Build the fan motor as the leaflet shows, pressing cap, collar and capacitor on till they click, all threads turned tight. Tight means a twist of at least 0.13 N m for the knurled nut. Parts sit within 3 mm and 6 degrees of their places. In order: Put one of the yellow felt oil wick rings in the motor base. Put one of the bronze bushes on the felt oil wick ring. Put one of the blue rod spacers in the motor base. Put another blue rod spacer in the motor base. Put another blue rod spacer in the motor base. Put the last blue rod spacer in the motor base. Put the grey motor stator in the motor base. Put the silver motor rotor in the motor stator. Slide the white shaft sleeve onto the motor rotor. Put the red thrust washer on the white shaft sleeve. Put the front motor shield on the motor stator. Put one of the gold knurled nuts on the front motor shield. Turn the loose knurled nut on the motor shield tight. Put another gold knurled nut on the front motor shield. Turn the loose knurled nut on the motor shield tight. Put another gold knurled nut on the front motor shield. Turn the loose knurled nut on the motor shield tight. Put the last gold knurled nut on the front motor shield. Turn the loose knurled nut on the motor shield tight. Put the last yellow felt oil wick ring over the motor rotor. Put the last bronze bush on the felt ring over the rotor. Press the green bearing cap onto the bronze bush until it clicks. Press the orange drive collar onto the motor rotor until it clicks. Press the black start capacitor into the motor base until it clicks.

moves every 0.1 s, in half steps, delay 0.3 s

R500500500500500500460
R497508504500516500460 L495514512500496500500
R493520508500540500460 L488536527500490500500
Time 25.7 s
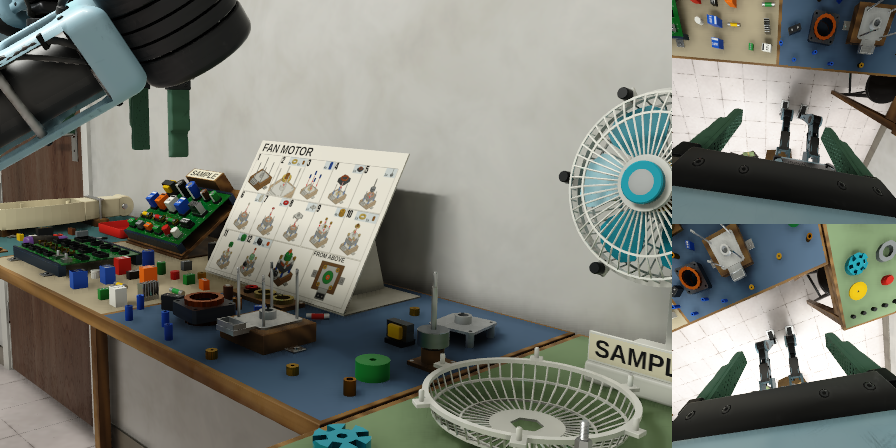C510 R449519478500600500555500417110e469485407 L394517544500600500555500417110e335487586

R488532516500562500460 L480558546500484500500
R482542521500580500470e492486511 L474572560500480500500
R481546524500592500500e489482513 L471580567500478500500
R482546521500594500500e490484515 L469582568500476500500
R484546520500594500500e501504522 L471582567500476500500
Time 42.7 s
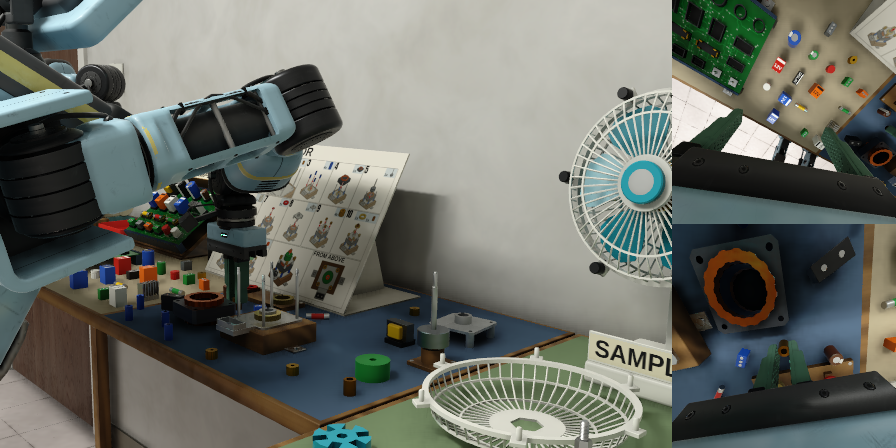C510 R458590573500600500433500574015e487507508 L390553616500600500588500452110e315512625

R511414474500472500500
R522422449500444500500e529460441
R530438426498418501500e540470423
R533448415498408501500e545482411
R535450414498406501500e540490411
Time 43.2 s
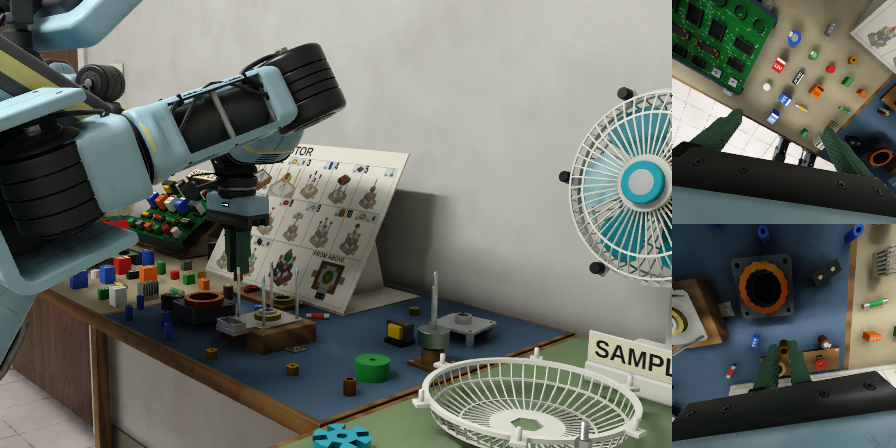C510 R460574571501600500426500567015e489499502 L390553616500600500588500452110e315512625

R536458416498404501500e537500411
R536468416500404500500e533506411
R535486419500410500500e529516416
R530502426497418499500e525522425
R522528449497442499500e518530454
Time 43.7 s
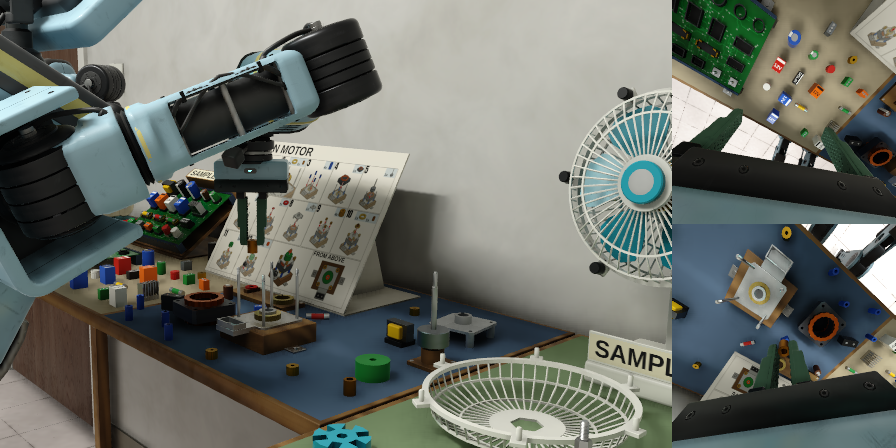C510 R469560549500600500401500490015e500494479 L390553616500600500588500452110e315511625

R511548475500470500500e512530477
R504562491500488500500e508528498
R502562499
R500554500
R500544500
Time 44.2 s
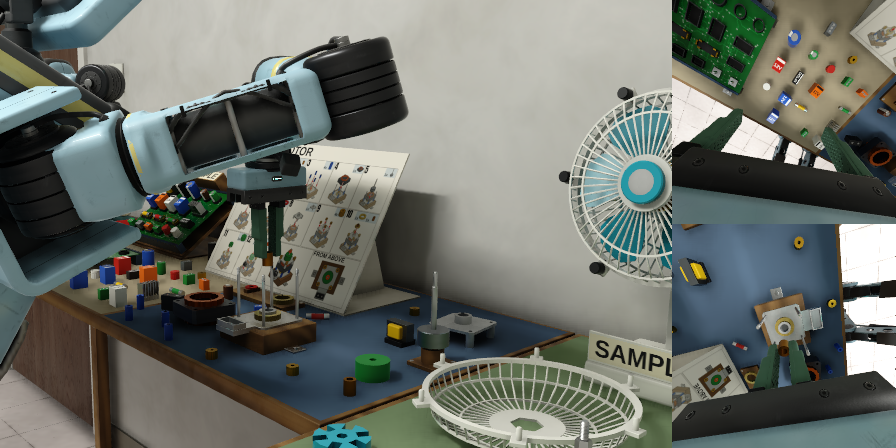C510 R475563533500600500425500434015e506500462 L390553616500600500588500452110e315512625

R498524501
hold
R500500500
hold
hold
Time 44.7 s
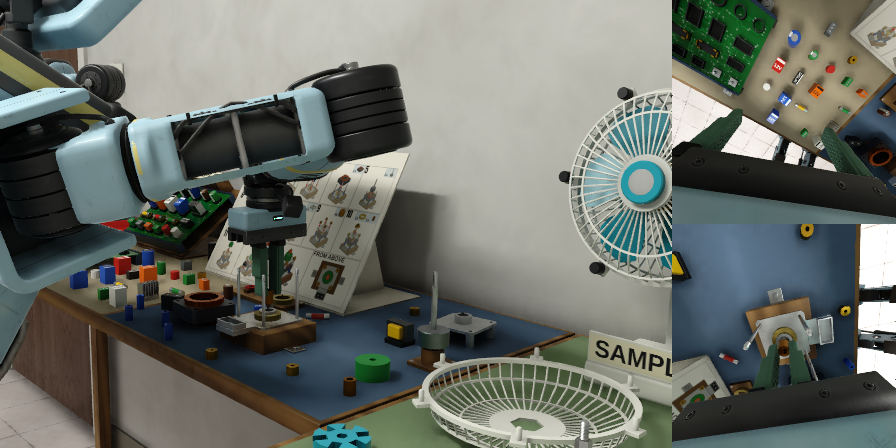C510 R475576533500600500426500433015e507506464 L390553616500600500588500452110e315511625

R500504500506500506500
R500508500510502510500
R502508499514502513500
R500506500513500511500
R500506500508500507500
R500506500
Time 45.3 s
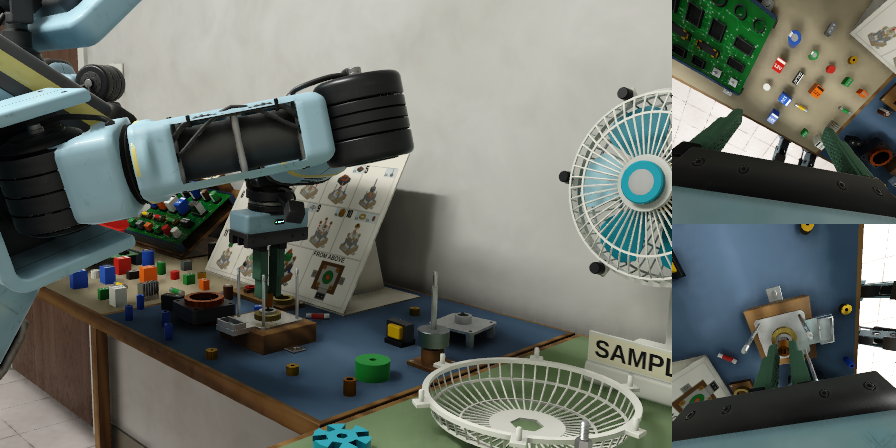C510 R475577533496600504425500433015e508508461 L390553616500600500588500452110e315511625

R502506499
R503504496
R501502497494500494500
R500502500487500489500
R499504503484500488500
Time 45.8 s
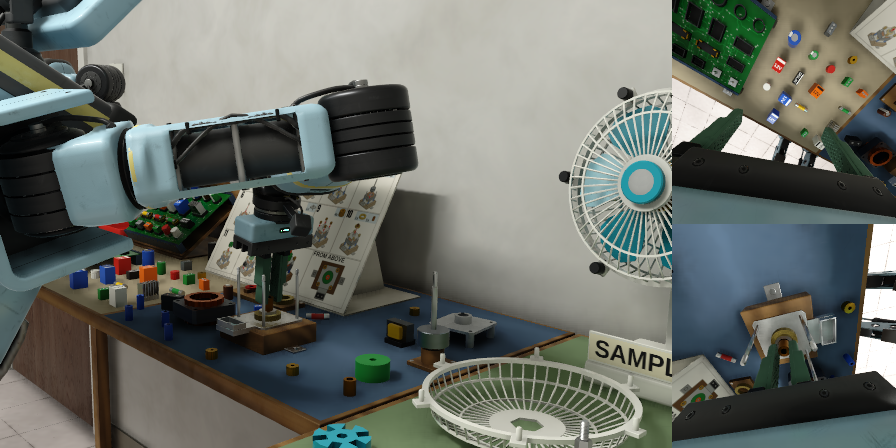C510 R476579533491599510425500434015e509511456 L390553616500600500588500452110e315511625

R497506504487500489500
hold
hold
hold
R500508500500522500500e497492504
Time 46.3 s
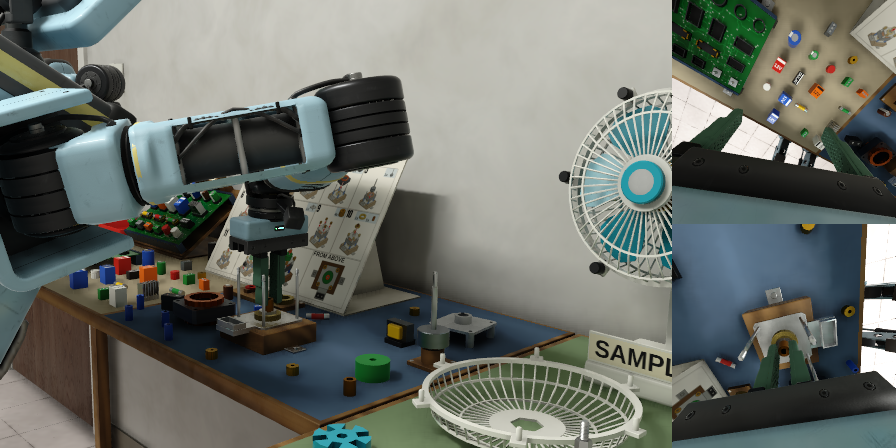C510 R475579533499600501425500434015e508509464 L390553616500600500588500452110e315511625

R500514500502548499500
R500520500502570499500
R500524500500584500500
R500522500498592501500
R500516500498590501500e499502507
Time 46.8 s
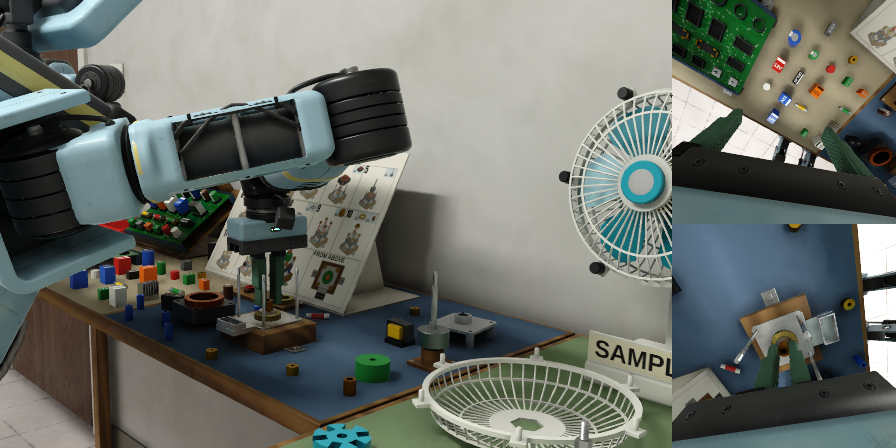C510 R475580533501600500415501447015e507508465 L390553616500600500588500452110e315512625

R499514498500558500500e499496503
R499512498500522500500
hold
hold
R499506498
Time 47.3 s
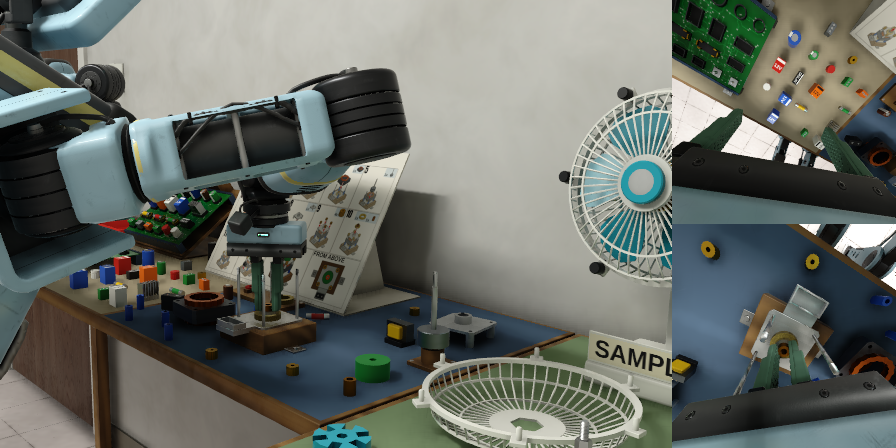C510 R475582533501600500401501516014e507507466 L390553616500600500588500452110e315511625

R499502498500500500510
R499500498500500500509
hold
R500500500
hold
hold
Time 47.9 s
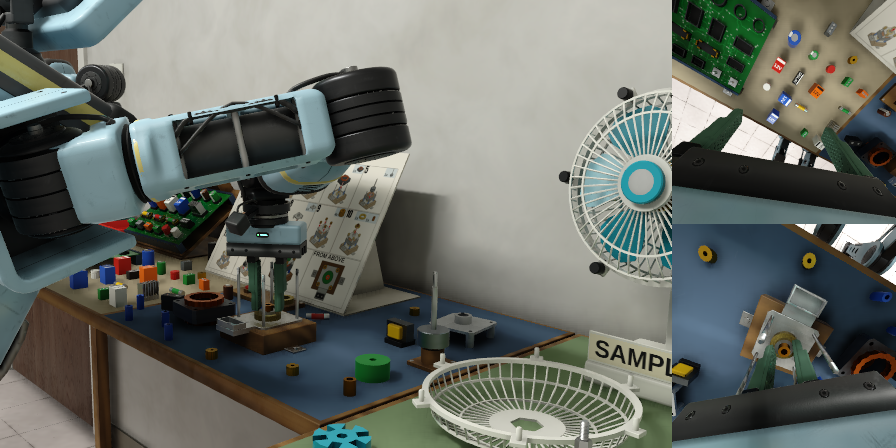C510 R475582533501600500402501518024e507507466 L390553616500600500588500452110e315512625

R500470500
R500438500
R500414500
R497410502
R480434513500490500500e487466514
R458468528498478501500e486474540
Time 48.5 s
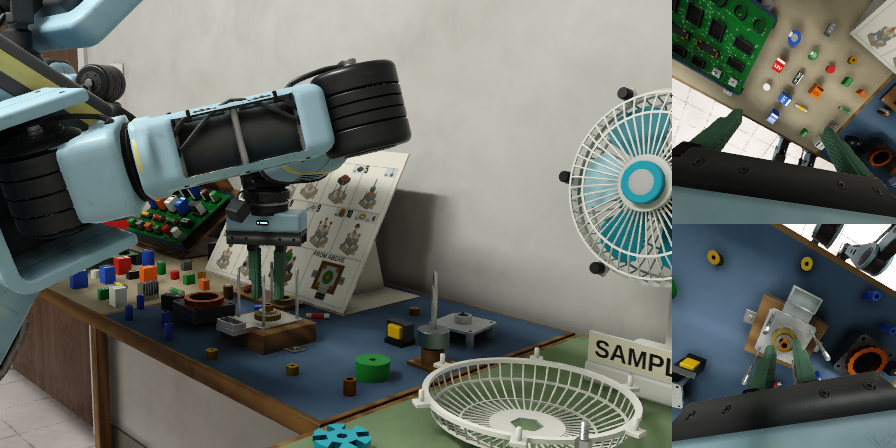C510 R475575533501600500402501518023e507504464 L390553616500600500588500452110e315511625

R434492546498466501500e481484570
R417504557500458500500e476496589
R410518561500454500500e471504596
R410530561501454502500e465512597
R412534560501454502500
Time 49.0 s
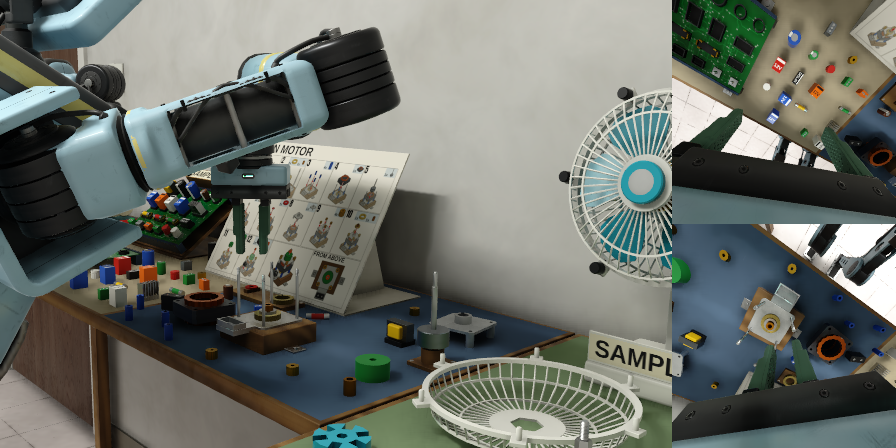C510 R467561539501600499400501503023e503496471 L390553616500600500588500452110e315511625

R412536560500454500500
R413536562501454502500
R412536560501454502500
R414536559501456502500
R417534557500458500500e432524572
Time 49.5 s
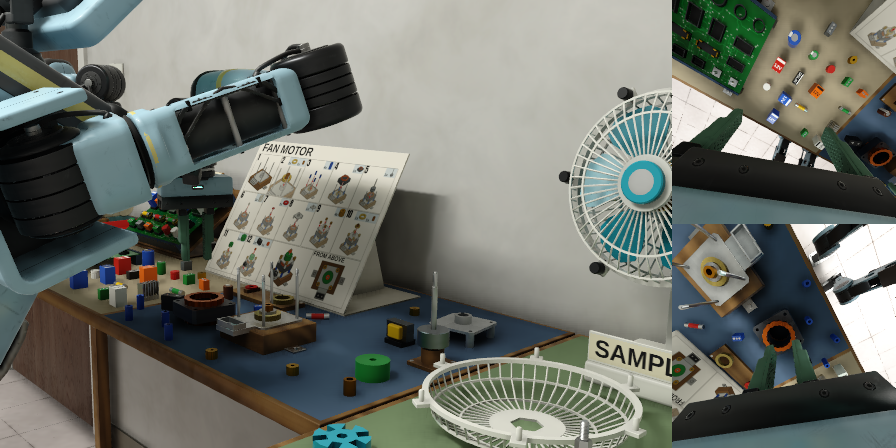C510 R443568555501600499408500460023e492500498 L390553616500600500588500452110e315511625

R433526544502466499500
R455518530503476501500
R479510516501488502500
R494504506
hold
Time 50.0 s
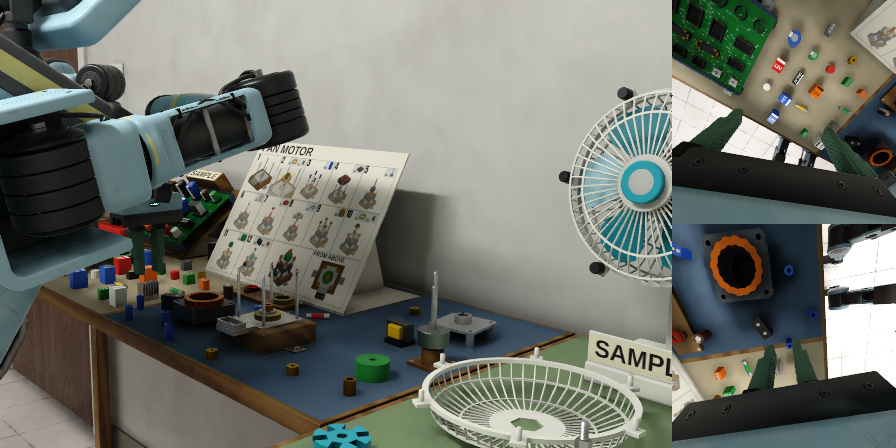C510 R420577570500600499431500428023e476507519 L390553616500600500588500452110e315511625

hold
hold
R501528497
R500554496
R499556498
R500542500
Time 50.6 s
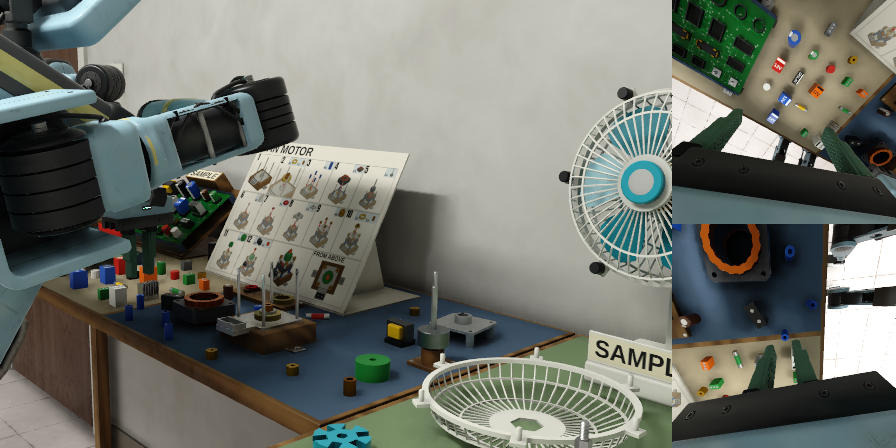C510 R417579572500600500435500424023e473509521 L390553616500600500588500452110e315511625

R500524500
hold
hold
R500498500500500500477
hold
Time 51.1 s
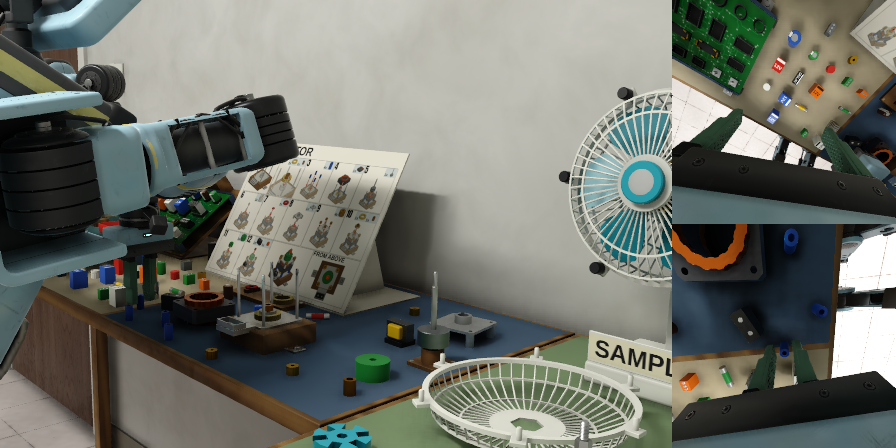C510 R417590572500600500435500424023e473515522 L390553616500600500588500452110e315511625

hold
hold
hold
hold
R500472500
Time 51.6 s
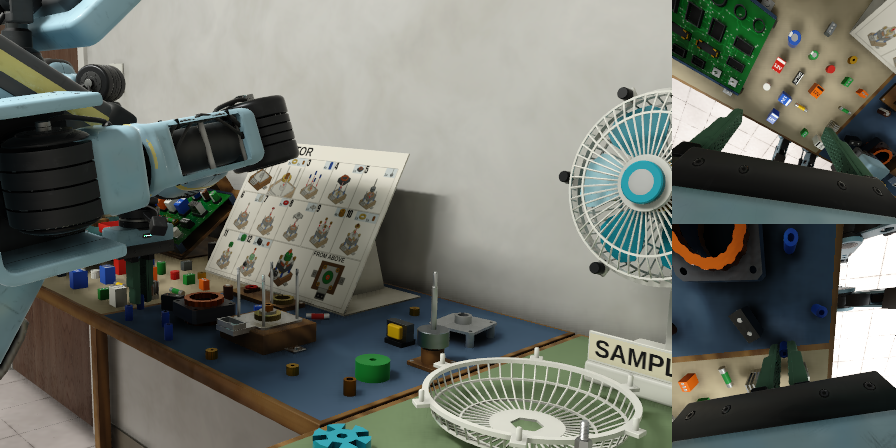C510 R417590572500600500435500424011e473515522 L390553616500600500588500452110e315511625

R502442499
R510424494
R527424487
R554440474
R580460463e558470440
R592470456
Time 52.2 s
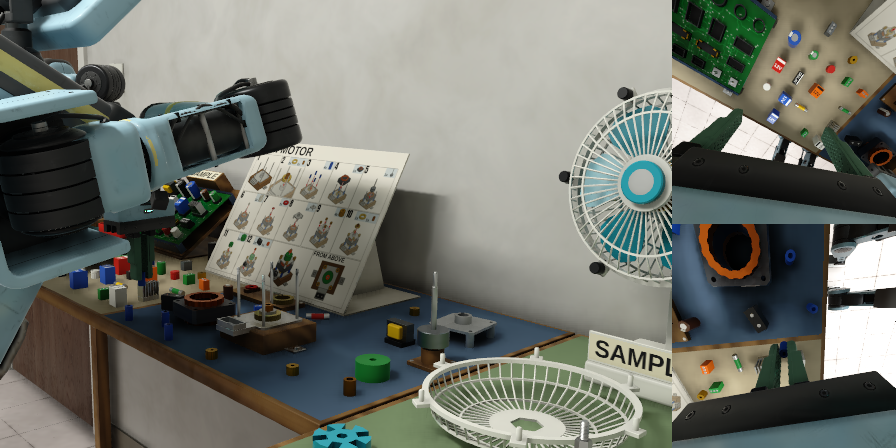C510 R419578571500600500435500424011e475510520 L390553616500600500588500452110e315511625

R594470455
R594470455
R594470455
R594472455
R594472455
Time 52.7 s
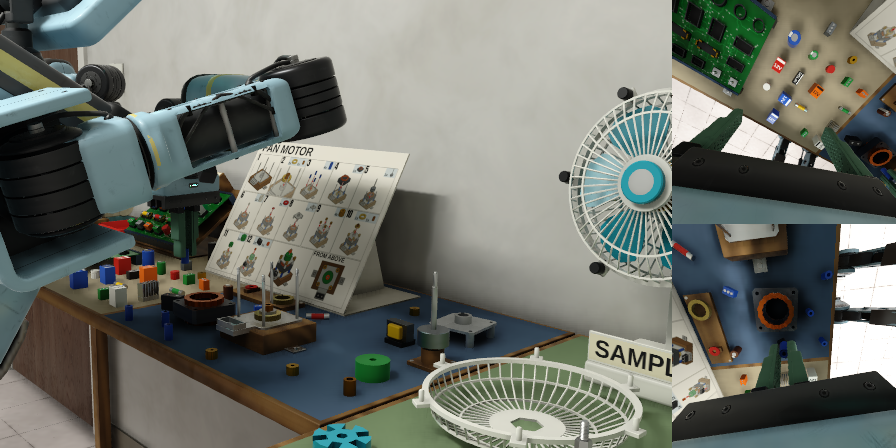C510 R441567560499600500435500424011e490503504 L390553616500600500588500452110e315511625

R594476455e532490418
R589484458e526494424
R571496467
R547506478
R524508489
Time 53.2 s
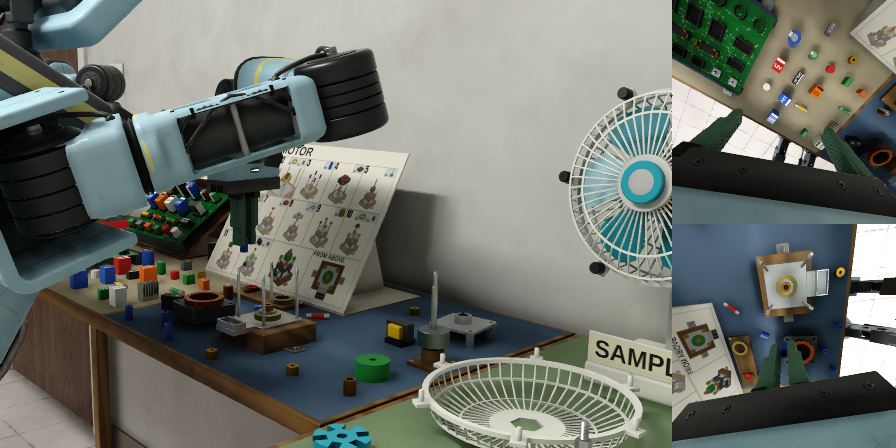C510 R467560548499600500435500424011e502501481 L390553616500600500588500452110e315511625

hold
hold
hold
hold
R501506502
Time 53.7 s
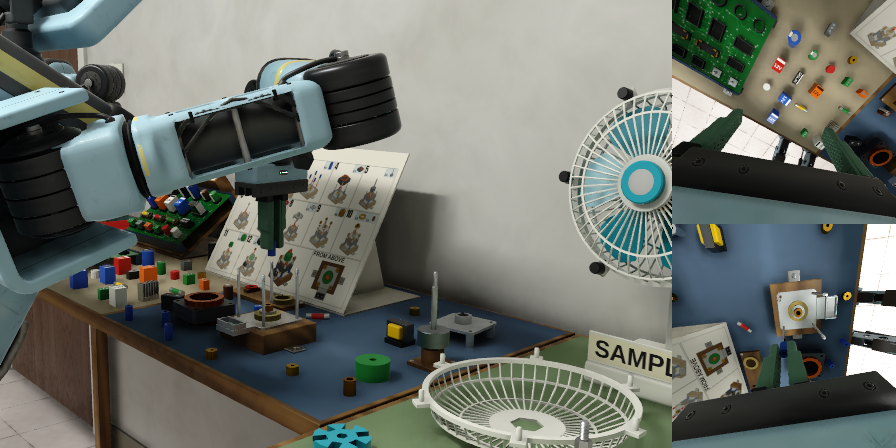C510 R476560544500600500435499424011e505503472 L390553616500600500588500452110e315511625

R501512502
R500516500
R500514500
R500508500
hold
hold
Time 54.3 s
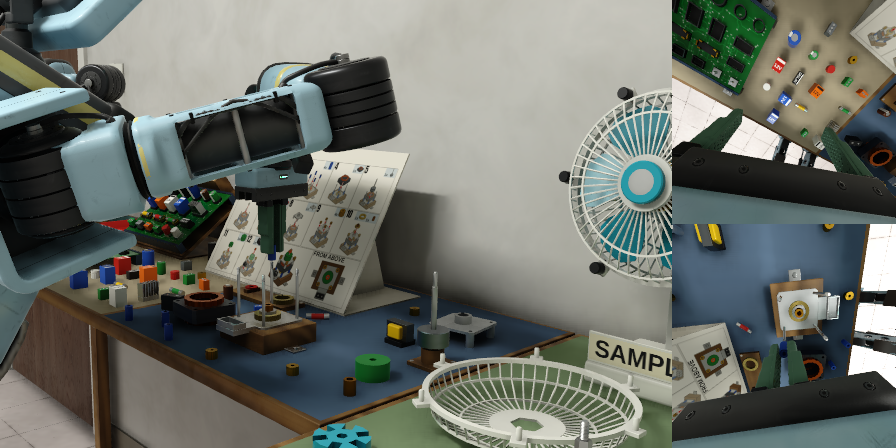C510 R476563544500600500435499424011e505504473 L390553616500600500588500452110e315511625

R500526500
R500552500
R500570500
R500572500
R500558500
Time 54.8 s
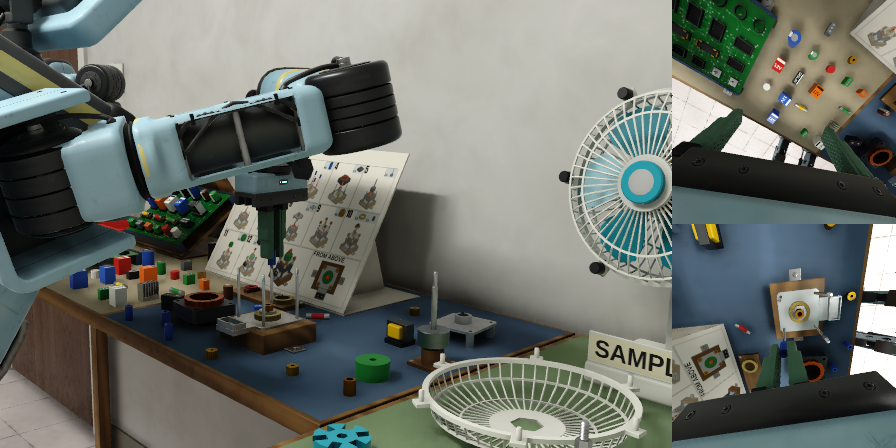C510 R476566544500600500435500424011e505506473 L390553616500600500588500452110e315511625

R500536500
R500516500502500499500e499500503
R500504500
hold
hold
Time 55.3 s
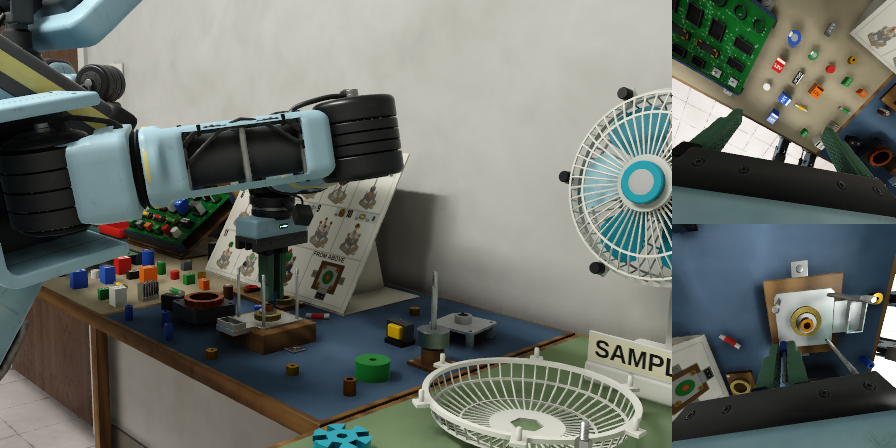C510 R476581544500600500435499424011e507514474 L390553616500600500588500452110e315511625

R500500500500500500510
hold
hold
hold
hold
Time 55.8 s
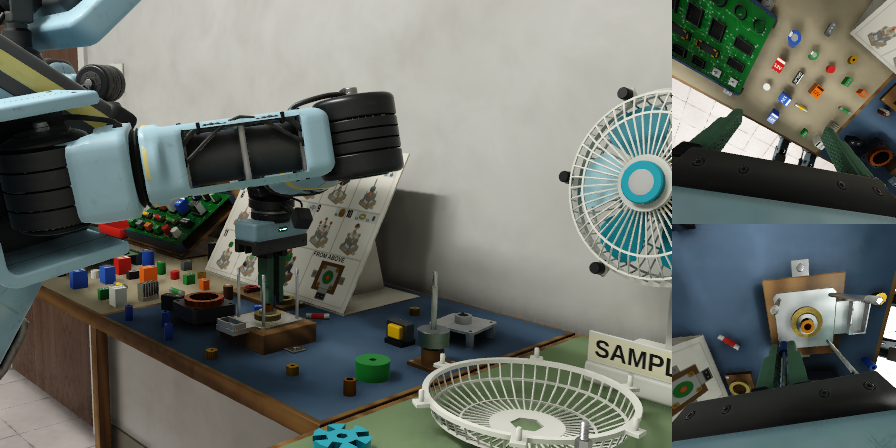C510 R476582544500600500435500424016e507513474 L390553616500600500588500452110e315511625

hold
R500470500
R500438500
R498414501500498500500
R489408501500494500500
R463434507500478500500
R434470514498458501500e483478539
